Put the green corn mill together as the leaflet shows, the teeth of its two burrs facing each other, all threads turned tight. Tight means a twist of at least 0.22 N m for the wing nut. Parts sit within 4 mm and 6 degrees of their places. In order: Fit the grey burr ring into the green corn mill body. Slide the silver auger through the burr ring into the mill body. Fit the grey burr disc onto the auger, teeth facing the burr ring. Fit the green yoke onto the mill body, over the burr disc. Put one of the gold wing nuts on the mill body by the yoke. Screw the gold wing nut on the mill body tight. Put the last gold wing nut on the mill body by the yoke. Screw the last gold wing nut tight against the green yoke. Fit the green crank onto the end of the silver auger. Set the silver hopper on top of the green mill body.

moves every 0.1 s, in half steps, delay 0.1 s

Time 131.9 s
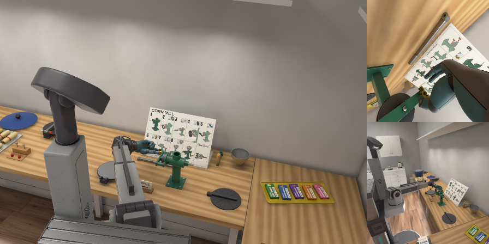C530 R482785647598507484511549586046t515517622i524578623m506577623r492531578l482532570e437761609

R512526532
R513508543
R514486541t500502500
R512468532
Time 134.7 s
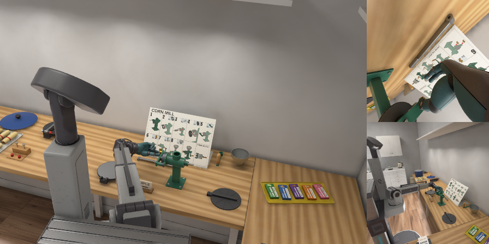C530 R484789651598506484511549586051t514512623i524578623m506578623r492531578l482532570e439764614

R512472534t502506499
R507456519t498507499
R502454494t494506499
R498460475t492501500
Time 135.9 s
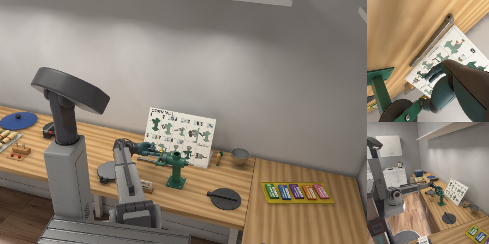C530 R484789649599506484511549586050t512513622i524578623m506578623r492531578l482532570e439764612

R514482541t504504500
R511464528t500505499
R506456508t497506499
R501456488t493504499
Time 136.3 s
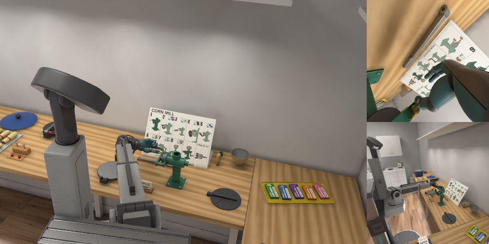C530 R486784656598507484511549587045t522518622i524578623m506578623r492531578l482532570e440759618

R496468468t492500500
R492486454t493496501
R492508454t495494501
R495530465t498493501
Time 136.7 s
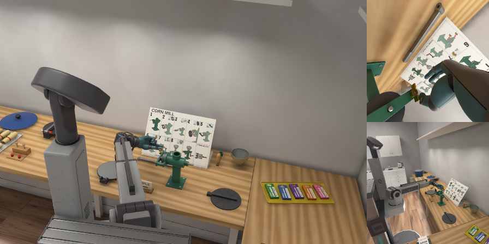C530 R484779649599507484510549587040t513523621i524578623m506578623r492531578l482532570e439756610

R499544487t500494501
R504544509t503495501
R509532527t505498501
R514518539t506501500
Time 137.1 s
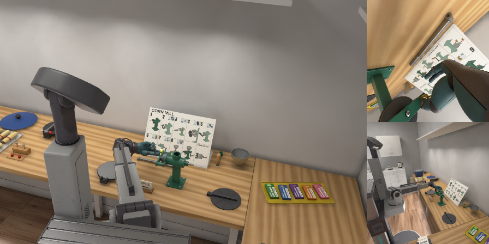C530 R484788648599506484511549586050t510513622i524578623m506578623r492531578l482532570e439764611

R512502534t505504500
R508490523t503507499
Rt500508499
R505496505t497509498
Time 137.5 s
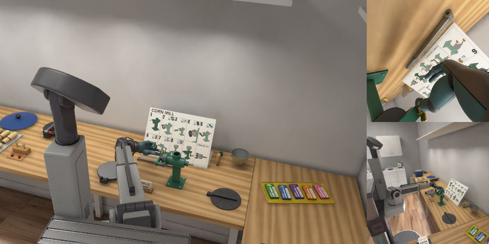C530 R485788654598507484511549587052t520511623i524578623m506578623r492531578l482532570e440763616

Rt495510498
R503498503t494510498
Rt494509499
Rt493509499
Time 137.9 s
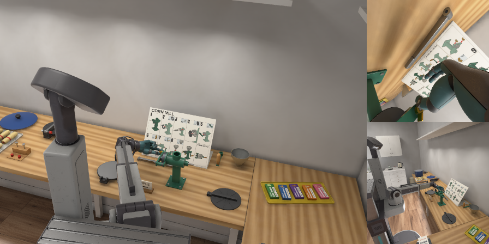C530 R485788654598507484511549587047t519515622i524578623m506578623r492531578l482532570e440763616

hold
Rt493509498
Rt493508498
R489498503t492508498
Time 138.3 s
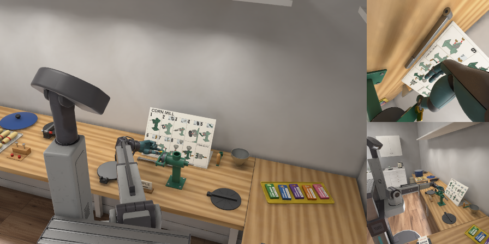C530 R485788654598507484511549587045t517518622i524578623m506578623r492531578l482532570e440763615

R468496502498502499500
R459490485498512493500
R461484461495524486500t496500500
R480484443496528484500t503495502
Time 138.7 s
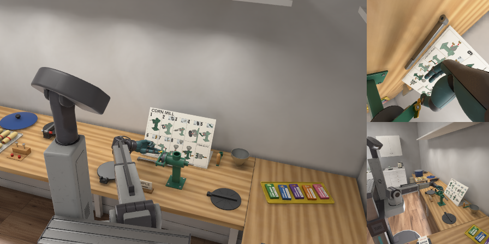C530 R478786651597503478518549585038t510525620i524578623m506578623r492531578l482532570e431764617

R502484438496528484500t504494502
R522488448497522489500t504495501
R532494467497512495500
R527498483
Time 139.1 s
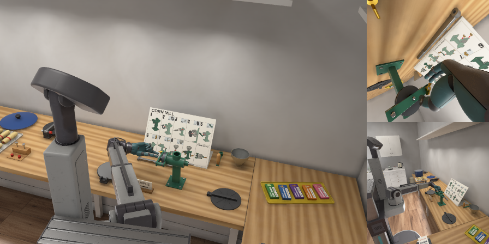C530 R479783639592494462536548580044t514519622i524578623m506578623r492531578l482532570e432765614

hold
hold
hold
hold
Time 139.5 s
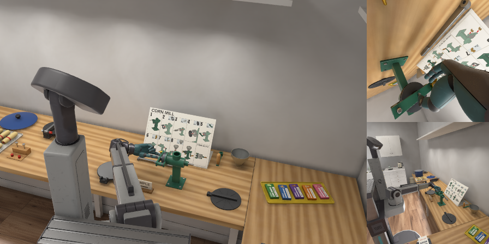C530 R481783637592493461537549579045t515518622i524578623m506578623r492531578l482532570e433765613

hold
R503500505
R504500507
R506500508
R504500507
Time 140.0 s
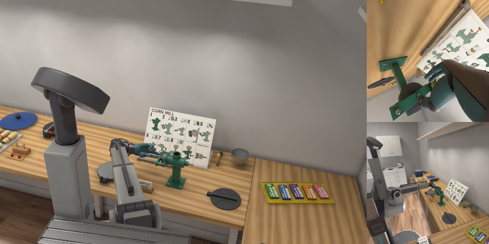C530 R482783638592493461537549579045t515518622i524578623m506578623r492531578l482532570e433765614

R504498507
R504498507
R504498507502500499500
R504498507507500498500
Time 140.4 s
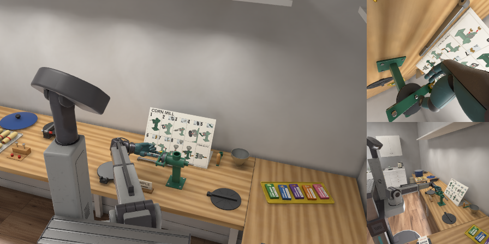C530 R482783640592493461538548579045t515518622i524578623m506577623r492531578l482532570e434765616

R504498507511500497500
R505498505516500496500
R505498505520500495500m499502500
R505498505522500494500
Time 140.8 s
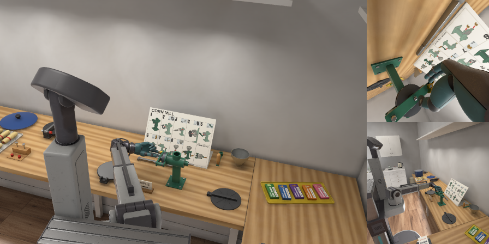C530 R482783641591495460539538584044t515518622i524578623m507576623r492531578l482532570e434767615

R505500505525498492500m499503500
R503500505529498491500m498503500
R503498505531500492500
R504498507534500490500
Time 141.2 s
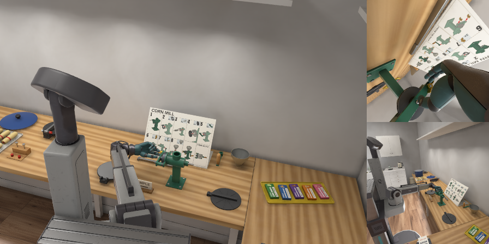C530 R483784641591498459540518590044t515518622i524578623m508577622r492531578l482532570e433770614

R504498507536500489500m497503500
R503496505536500489500m497504501
R503494505534500490500
R503494505534500488500m496505501
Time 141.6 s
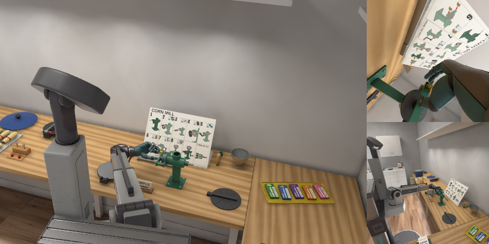C530 R483784642591502459541493591044t515518622i524578623m508576623r492531578l482532570e433775614

R503494505536500489500
R503492503536500489500
R503492503539500488500m495505501
R501492502540500488500
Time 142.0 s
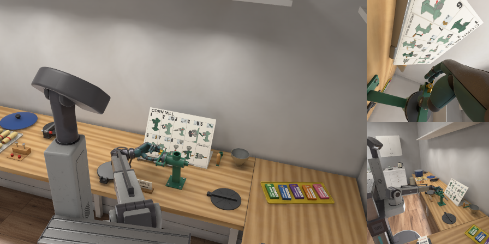C530 R484785643591505460539467586045t515518622i524578623m508577623r492531578l482532570e434781615

R499490502542500489500m494505500
R500490500540500488500
R501488498534500488500
R501496496496500501500m493504500
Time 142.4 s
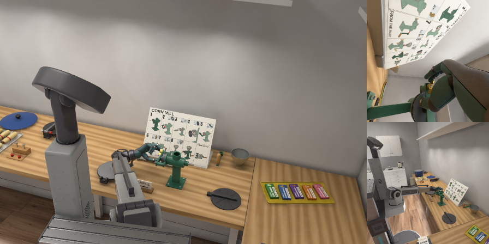C530 R484786645592509462536443574045t515518622i524578623m508578623r492531578l482532570e434786618

hold
hold
hold
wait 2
R497498495t500501500i500499500m498501500
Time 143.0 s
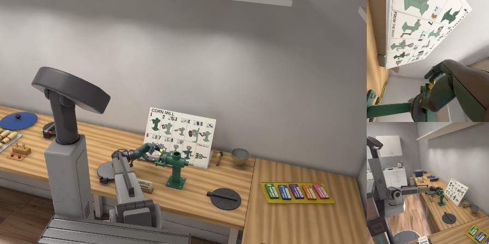C530 R484786645592508461538450578045t515518622i524578623m505578623r492531578l482532570e434785617

R495502497t500503500i500498500m500499500r500500499
R485502500t501508499i500496500m501495499r500499496l501499498
R476504504t501512497i499494499m500492498l501499496
R474504505t500497500i500501500m500498500r500500501l500500501
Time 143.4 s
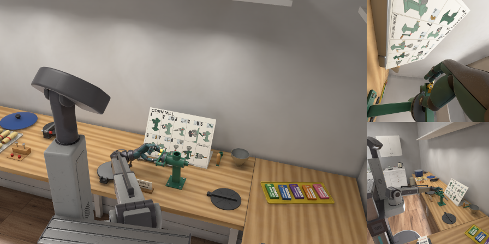C530 R481787645592508461537449578034t516525621i524574623m506575622r492531576l482532568e431786618

R473502507t499493501
R469496508500498506500
R461490506498494514500
R465476499496486524500
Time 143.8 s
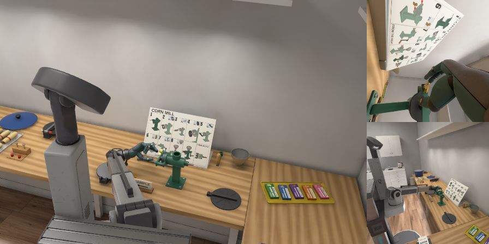C530 R473786646592513463538451578042t515519622i524576623m506576623r492531578l482532570e425783618

R472464490495480536500
R471458478494476544500
R467460468495474550500
R462470465494472552500
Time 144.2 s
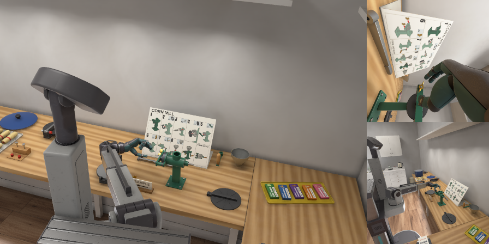C530 R466779642589541478537467587043t515519622i524576623m506576623r492531578l482532570e422760605

R456482463495472550500
R457496461494472552500
R462508463494472552500
R471524469494474552500
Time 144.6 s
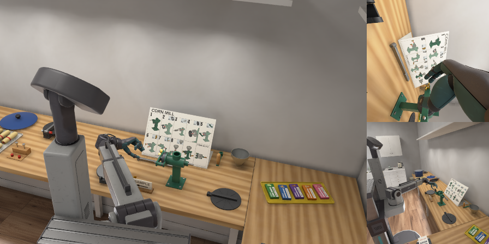C530 R455779634570571493526483595043t515519622i524577623m506576623r492531578l482532570e426744587

R478538475492474552500
R486548482492472552500
R493554488494472552500
R500558492494474552500
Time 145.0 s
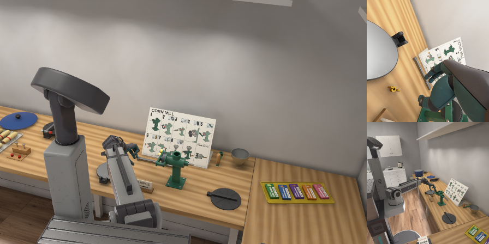C530 R450789630538592501509495599043t515519622i524577623m506576623r492531578l482532570e440742578

R503558495492474552500
R504552499493476548500
R506548500495480540500
R506546500498490524500
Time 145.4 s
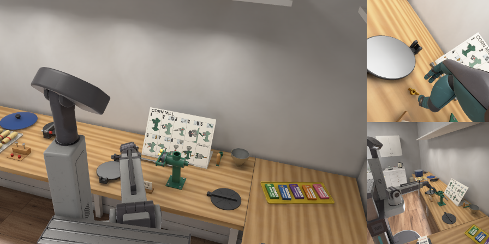C530 R448801629504600500492500600043t515519622i524577623m506576623r492531578l482532570e457748577

R506542502499496510500
R504526501
R504510501
hold
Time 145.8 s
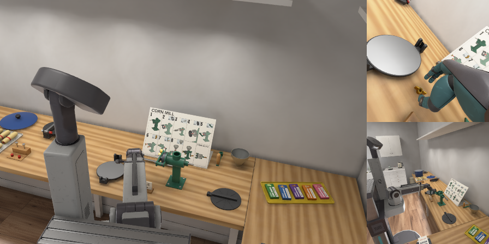C530 R449807629500600500490500599043t515519622i524577623m506576623r492531578l482532570e459753577

hold
R504516501500498500500t500502500i500498500m500498500
R504530501500496500500t500506500i500495500m500495500
R504532501i500495500m500495500
R502526501t500504500i500495500m500495500
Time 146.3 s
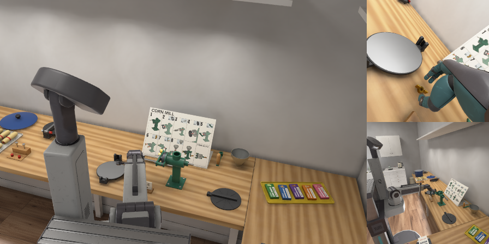C530 R449811629500600500488500599036t515522622i524573623m506573623r492531578l482532570e460757578

R502518501t500504500i500495500m500495500
R502512501i500494500m500495500
R502508501t500504500i500494500m500495500
Rt500504500i500494500m500495500
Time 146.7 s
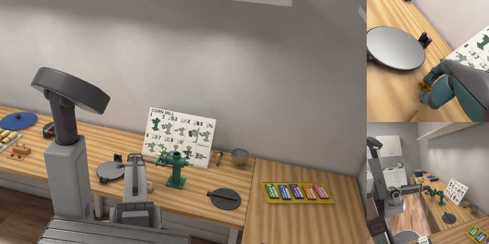C530 R449815629500600500488500599025t515527622i524566623m506566623r492531578l482532570e460759578

Rt500504500i500494499m500495500
Rt500504500i500495499m500495500
Rt500504500i500496499m500495500
Rt500505500i500499500m500496500
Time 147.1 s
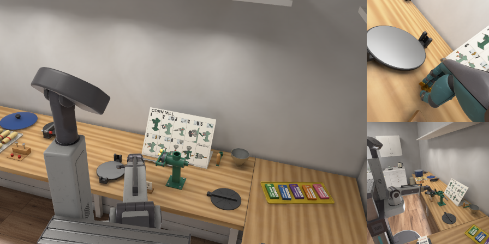C530 R449815629500600500488500599014t515531622i524559622m506560623r492531578l482532570e460759577

Rt500505500
Rt500500499m500499500
Rt500502499m500498499
Rt500509497i499497499m500494498r500500498l501500499
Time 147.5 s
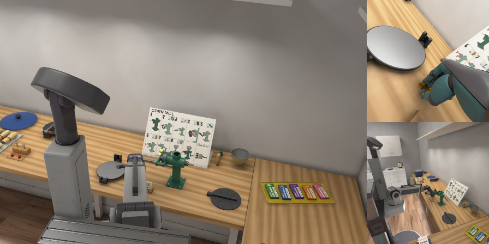C530 R449815629500600500488500599012t515532622i524559622m506559624r492531578l482532570e460759578

Rt501516494i499494498m499492496r500499496l501499497
Rt502520493i498492498m499490496r500499496l502499496
Rt502518493i498492498m499490495r500499496l502499496
Ri498491498r500499496l502500496
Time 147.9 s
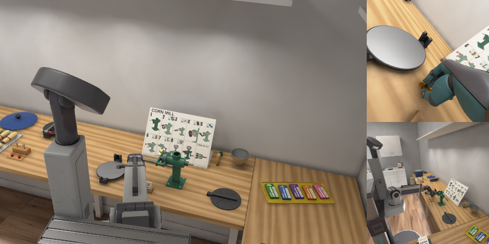C530 R449815629500600500488500599008t516535621i524559622m506558623r492530575l483531567e460759577

Ri499490497r500499496l501499496
Rr500499496l501499496
R502498501t501517493m500491496r500499496l500499496
R504486501r500499496
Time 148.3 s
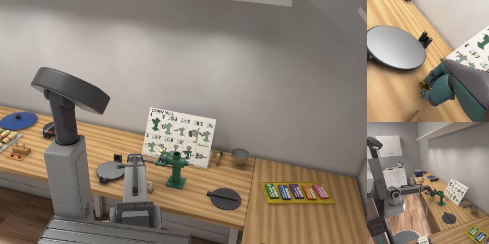C530 R449815629500600500488500599007t516535621i524558622m505557623r492529571l484530561e460759577

R506474500499498498500i498492498r500499496l500501498
R506472500493498486500t500516494r500499496
R504474499490498475500
R506470500487498463500r500500497l500501499
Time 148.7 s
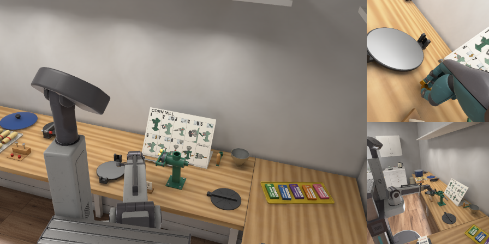C530 R450810628507600497487504599007t516535621i524558622m506557623r492528567l483530558e457753579

R511466499485498457500
R513464497482496452500
R516464496481496447500
R518464496482496445500r500501498
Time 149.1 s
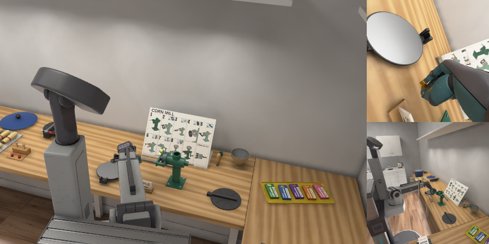C530 R453802627540591486489520597007t516535622i524558622m506557623r492528565l483531557e445747584

R519464497482496445500
R522468496480498445500
R522470494480498445500
R522470494479496447500
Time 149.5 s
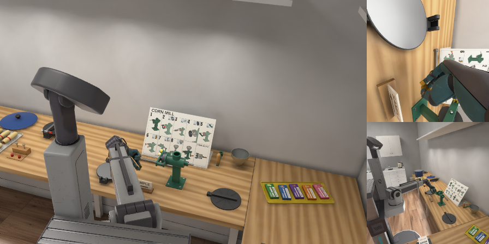C530 R459793625573564476499536593007t516535622i524558622m506557623r492529564l483531557e433747590

R526472495479496447500
R529474493481496447500
R529476491481496447500
R529482491484498452500
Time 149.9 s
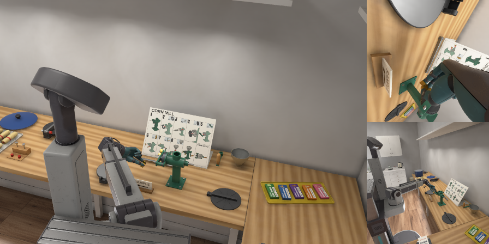C530 R465785623592527472513547587007t516535622i524558622m506557623r492529564l483531557e426754592

R529486493486498461500
R531490492490498475500
R531492492495498488500
R522496496
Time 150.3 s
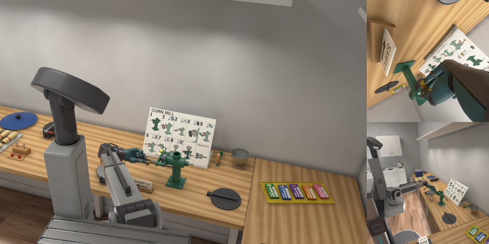C530 R471781621596501472524549584007t516535622i524558622m506557623r492529564l483531557e427759591

hold
hold
hold
hold
R506500500500498500500t499516494i498491498
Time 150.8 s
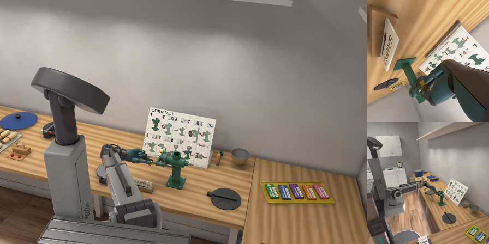C530 R473781621596500472524550583007t516535622i524558622m506557623r492529564l483531557e428759591

R508498500500496500500
R510498501
R511500499
R511500499
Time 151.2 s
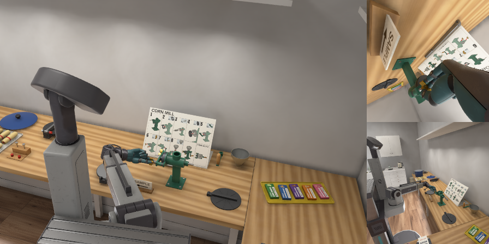C530 R474781621597500474523550584007t514535622i524557622m506557623r492529564l483531557e430759590

R511500499
R511500499
R511500499
R511500499
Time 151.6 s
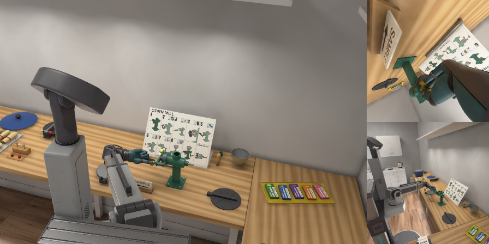C530 R476781620597500474523550584007t514535622i524557622m506557623r492529564l483531557e431759589

R511500499
R509500498
R509500498
hold
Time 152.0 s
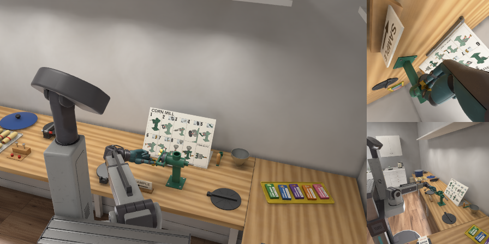C530 R477781620597500474523550584007t514535622i524557622m506557623r492529564l483531557e432759588

hold
R504500499501498502500t502513495i498494498m500494497
R504500501t501504498i499498499m500498499
R503500503499498502500t500499500i500501500m500501500r500499500
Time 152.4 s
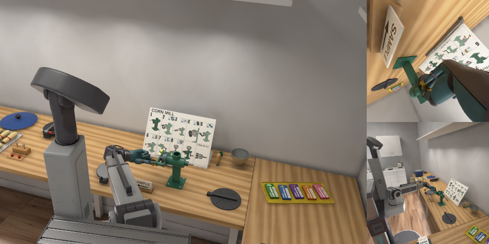C530 R477781620597501475521549584008t514534622i524557622m506557623r492529564l483531557e433759588

R501500502499496502500r500500499
R499502504501494502500i500501500m500501500r500501500
R496502507501494504500t500500499i500501500m500501500r500501500
R494502509501494504500t500499499i500503500m500503500
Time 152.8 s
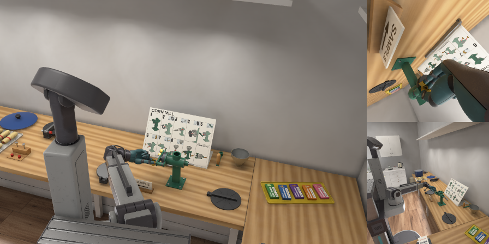C530 R477781621598503478517550585013t513530622i524559622m506558623r493529565l483531557e433758587

R494502509501492504500t501496499i500508501m500508500r499500503l500499504
R494504509501492504500t502492500i500511501m500511500r499501507l500500504
R496504507501494504500t502489500i500511501m500512501l500500508
R499502504501496502500t501489500i500511500m500511500r499501505l500500505
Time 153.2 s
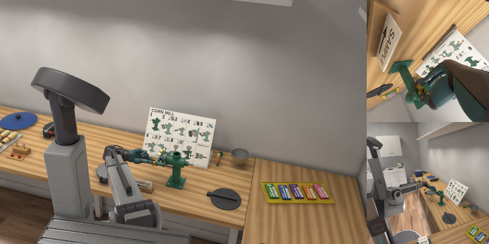C530 R475782622598506484511549586032t515522622i524570623m506570623r492530571l483531562e432757586

Rt500494500m500508500l500500504
Rt500499501r500501503
Rt500501500r500501503l500501502
Rt500501500r500501503l500501502
R503510497r500500503l500501505
